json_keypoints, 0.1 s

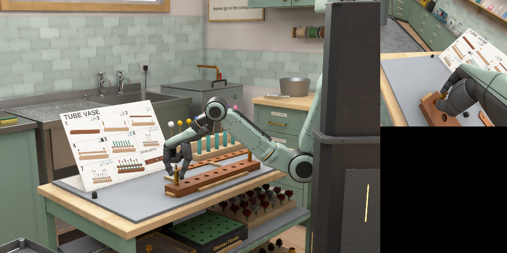R 139 535 94, -2 7 -100, 35 94 6, 8, tips 21 37 149, 21 74 150, 8 54 84, -14 51 75. Base. Camera -1382 484 592, 98 0 -22, 0 -100 -1
{"arm": {"points": [140.9, 527.5, 213.4, 133.7, 522.2, 92.9, 143.5, 548.7, 94.5], "thumb": [21.0, 36.6, 148.7], "index": [21.0, 74.1, 150.2], "middle": [8.1, 53.8, 83.8], "ring": [-13.5, 50.5, 75.0]}, "base": [0.0, 0.0, 0.000]}

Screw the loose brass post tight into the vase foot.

{"arm": {"points": [141.1, 527.6, 213.6, 134.4, 523.4, 93.1, 143.4, 547.7, 94.6], "thumb": [8.7, 39.7, 148.7], "index": [32.3, 71.5, 150.2], "middle": [8.1, 53.7, 82.9], "ring": [-13.5, 50.5, 75.1]}}
